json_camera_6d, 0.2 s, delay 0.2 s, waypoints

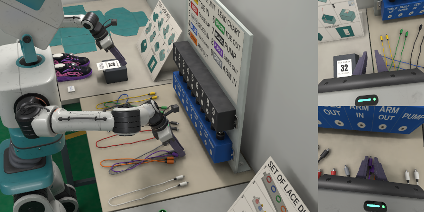R 89 184 1761, 49 66 57, 17 57 -80, 20. L -172 -213 2056, 50 62 61, 27 56 -79, 27. Base. Camera 2047, -2 -81 -58
{"right": {"position": [0.089, 0.184, 1.761], "rotation": [0.855, -0.490, -0.170, 0.169, 0.573, -0.802], "gripper": 0.020}, "left": {"position": [-0.172, -0.213, 2.056], "rotation": [0.823, -0.557, -0.116, 0.265, 0.556, -0.788], "gripper": 0.027}, "base": [0.000, 0.000, 0.000]}

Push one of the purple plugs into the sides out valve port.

{"right": {"position": [0.080, 0.186, 1.761], "rotation": [0.835, -0.530, -0.148, 0.221, 0.569, -0.792], "gripper": 0.020}, "left": {"position": [-0.171, -0.213, 2.056], "rotation": [0.825, -0.555, -0.111, 0.264, 0.552, -0.791], "gripper": 0.027}, "base": [0.000, 0.000, 0.000]}
